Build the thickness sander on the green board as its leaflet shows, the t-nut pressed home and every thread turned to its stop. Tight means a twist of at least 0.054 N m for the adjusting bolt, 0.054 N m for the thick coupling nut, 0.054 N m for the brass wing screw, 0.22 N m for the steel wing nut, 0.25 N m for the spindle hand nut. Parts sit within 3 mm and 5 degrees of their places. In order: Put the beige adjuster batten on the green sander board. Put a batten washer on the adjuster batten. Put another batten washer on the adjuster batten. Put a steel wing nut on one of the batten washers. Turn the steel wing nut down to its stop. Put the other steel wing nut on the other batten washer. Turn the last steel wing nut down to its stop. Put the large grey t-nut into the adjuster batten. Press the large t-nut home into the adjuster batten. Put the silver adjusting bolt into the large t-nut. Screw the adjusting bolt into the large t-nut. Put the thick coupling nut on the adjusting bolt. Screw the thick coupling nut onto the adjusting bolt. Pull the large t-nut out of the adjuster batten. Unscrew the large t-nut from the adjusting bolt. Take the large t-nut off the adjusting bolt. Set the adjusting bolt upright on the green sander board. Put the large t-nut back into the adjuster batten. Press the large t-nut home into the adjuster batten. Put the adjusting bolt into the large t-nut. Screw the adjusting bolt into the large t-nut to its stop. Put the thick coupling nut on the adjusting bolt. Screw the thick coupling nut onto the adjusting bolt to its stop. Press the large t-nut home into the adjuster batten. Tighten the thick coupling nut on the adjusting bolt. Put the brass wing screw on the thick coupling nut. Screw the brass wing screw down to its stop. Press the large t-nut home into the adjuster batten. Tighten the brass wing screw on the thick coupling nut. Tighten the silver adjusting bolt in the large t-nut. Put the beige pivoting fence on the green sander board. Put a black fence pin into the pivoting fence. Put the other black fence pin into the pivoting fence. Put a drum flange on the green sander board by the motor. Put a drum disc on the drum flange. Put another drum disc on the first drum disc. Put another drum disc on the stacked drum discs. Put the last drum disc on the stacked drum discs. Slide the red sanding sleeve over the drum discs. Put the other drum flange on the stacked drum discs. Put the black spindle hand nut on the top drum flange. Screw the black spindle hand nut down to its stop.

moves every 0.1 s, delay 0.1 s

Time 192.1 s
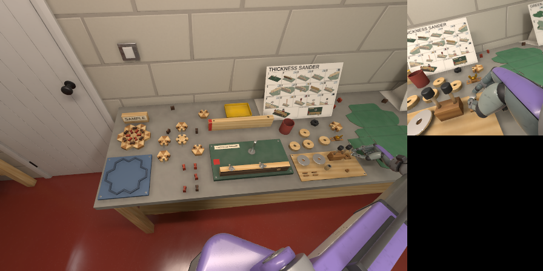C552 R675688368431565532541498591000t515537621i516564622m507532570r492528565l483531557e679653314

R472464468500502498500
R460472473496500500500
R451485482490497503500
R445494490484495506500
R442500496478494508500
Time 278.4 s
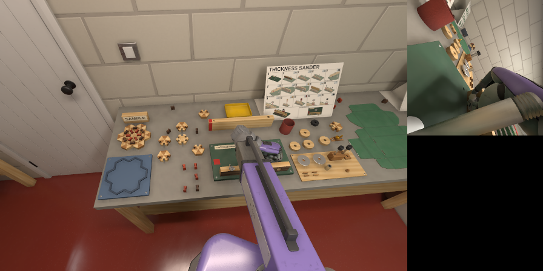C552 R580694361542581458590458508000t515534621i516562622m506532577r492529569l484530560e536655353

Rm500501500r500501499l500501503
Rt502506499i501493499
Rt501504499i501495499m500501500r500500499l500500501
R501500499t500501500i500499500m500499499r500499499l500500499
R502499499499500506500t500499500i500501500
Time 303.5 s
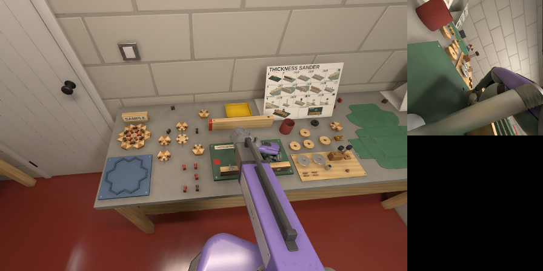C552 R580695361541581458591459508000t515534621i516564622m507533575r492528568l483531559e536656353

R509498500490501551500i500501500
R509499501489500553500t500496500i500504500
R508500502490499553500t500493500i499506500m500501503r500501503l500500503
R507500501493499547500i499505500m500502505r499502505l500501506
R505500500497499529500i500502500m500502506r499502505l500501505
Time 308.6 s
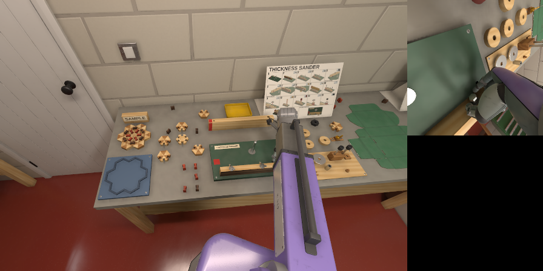C552 R581694361455567441580560508013t515524621i516571623m507534581r492529572l483531563e575638361

Rt500500501m500501503r500501503
Rm499501503r500501503l500502505
R501500499500500501500t500501500i500501500m499501502r499501503l500501503
R501500499500500508500t500505500i500498500
R502501499499500514500i500494500m500501501
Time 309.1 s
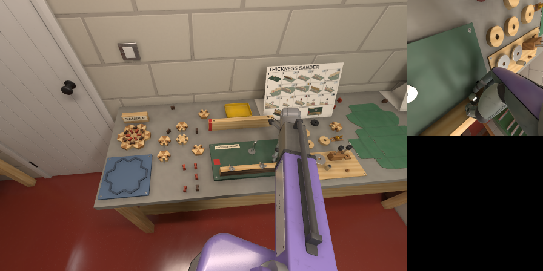C552 R581694361452565441578563507014t515525622i515571623m506536586r491531578l482532570e578638362

R502500499499500511500t500504500i501491499
Rt500504500i500497500
Rt500504500i500498500
Rt500504500i499505501
Rt500503499i500499500m500500499r500500499
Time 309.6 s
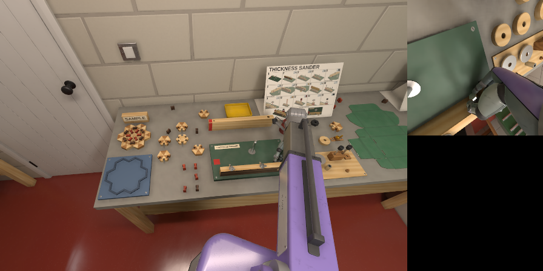C552 R581694361445558441569572506004t515531622i515565623m506536587r491531578l481532571e584639362

R500499499501500496500t501508498i501492499m500499497r500499497l501500498
R498498499502500477500t500501500i500496499m501500500r501500500l501501500
R495497498505501456500i500499500m500500501
R491496498509501443500t501507498i501496499m500500499r500500499l501500500
R491497497512501440500t502513496i502490498m500498496r500499496l501499496
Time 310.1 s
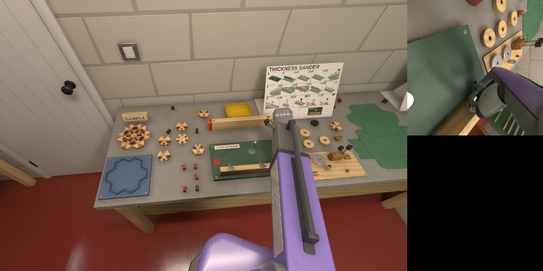C552 R581694361471577444591540508002t515533622i516563622m506536586r492531578l482533570e571638360

R491499497513500439500t502513495i502488497l502499496
R492501498512499444500m500498496r500499496l502499496
R494501499508498463500t501514495i501488497m500498496r500499496l502500496
Rm500499496r500499496l501499496
Rt502513496i502487497m500499496r500499496l501499496
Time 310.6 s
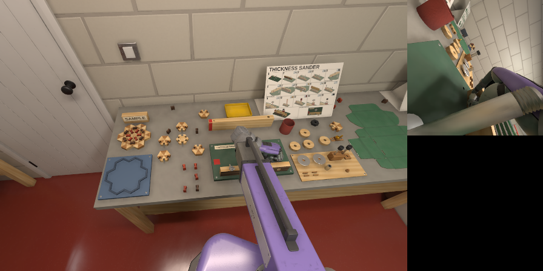C552 R580695361542581459590457508000t515535621i516562622m507533580r492530573l484531564e536655352

R500499500500500499500m500499496r500499496l500499496
Rt502510497i501490498m500499496r500499496
R500500500t502508498i501494499m500499496r500499496
Rt501504499i501497500m500500499r500500499
R500500500500500501500t500501500i501500500m500501502r500501502l500500501
R502499500498500512500t500500499i499500500
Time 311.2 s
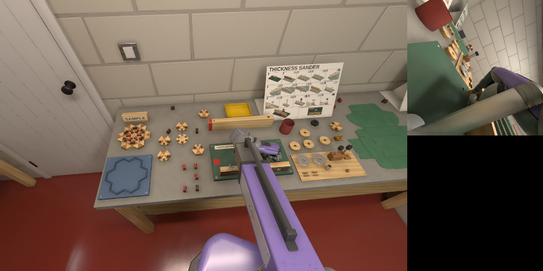C552 R580695361543580459589456508000t515534622i516562622m507532574r492528568l483530559e535657352

R506498500494501531500t500499500i499500500m500500502
R509497500491501546500
R509498501489500552500t500498500i501500500
R508500501489499553500t500494500i500504501m500500501l500500501
R508501501491499553500t500492499i500506500m500501503r499501504l500501506
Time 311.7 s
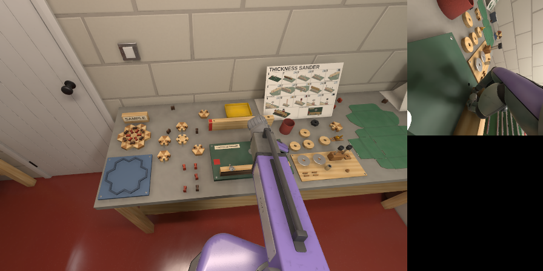C552 R581695361497586449599509509001t515532622i516565623m507532577r492529570l483530560e553642356

R507500501494499542500t500494500m500502507r499501506l499501507
R504499500498500523500t500498500i499502500m500502506r499501506l500501505
R501499499m500503506r500501503
Ri500499500m500501503r500501502l500501502
Rm500501503l499501505
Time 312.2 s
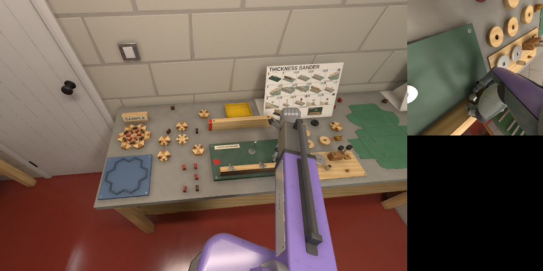C552 R581694361453566442578562507011t515526622i515570623m507535584r491531576l483531566e578638361

R501500499500500501500t500502500i500497500
R501500499499500508500t500505500i500494499l500501503
R502501499498500513500i500494499
R502500499499500511500t500504500
R501500499t500504500i500499500
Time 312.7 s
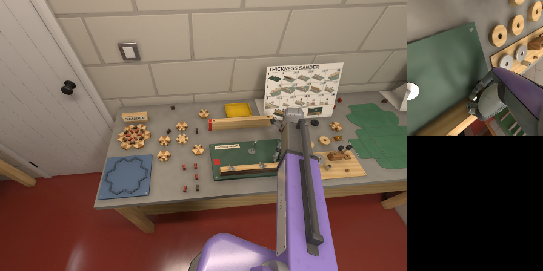C552 R581694361447561441572569506005t515530622i515564622m507536587r491532578l482532570e582639362

Rt500501500i499504501
R500499499500500496500t500503499i501500500m500500499r500499499l501500500
R498497499502500477500t501510497i501492499m500499496r500499496l501500497
R494496499505500456500t502514495i502486497m500498496l501499496
R491496498509501443500m500498496r500499496l502499496
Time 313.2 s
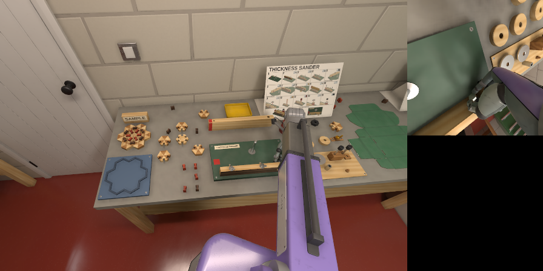C552 R581694361451565441577564506001t515533622i516563622m507536586r491531578l482532569e579639362

R491498497512501439500t502514496i502488497m500498496r500499496l502499496
R491500497513500439500t502513496m500498496r500499496l501500496
R492501498512499444500m500499496r500499496l501499496
R494501499508498463500m500499496r500499496l501499496
R498501499503499484500m500499496r500499496l501500497
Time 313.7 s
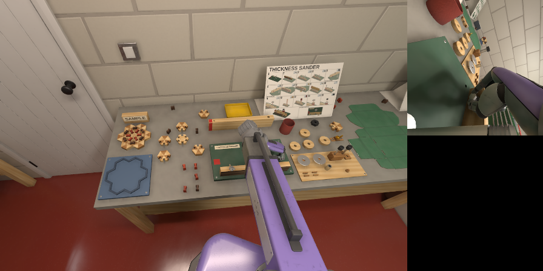C552 R580694361531584456595470508000t514535621i516562622m507533579r492530572l483531562e539651353

Rm500499496r500499496
Rm500499496r500499496l500501498
hold
Rt501506498i500493499m500500499r500500499
Rt500499500i500499500m500500502r500501502l500500501
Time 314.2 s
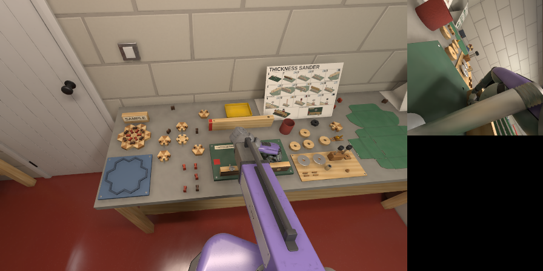C552 R580695361543580458590456508000t514536621i516563622m507531573r492528567l483531558e535657352

R503499500498500511500i500501500
R506498500495501531500t500499500r500500501
R508498500492501546500t500499500i500501500
R509498501490500551500t500499500
R508499501489499553500t500495500i500505500m500501501l500500501
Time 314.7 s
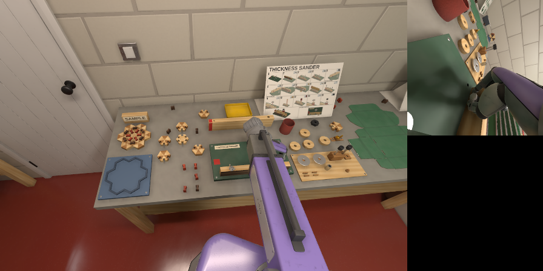C552 R581695361505587451600500509000t514533622i516565623m507531575r492529569l483531558e546646354

R508500501491499554500t501492500i500505500m500502505r500501503l500500502
R507500501494499543500m500502506r499502505l499501508
R505499500497499523500t500497500i499501500m500501505r499502506l499501506
Rm500501505r500502506l499501505
Rr500501503l500501504
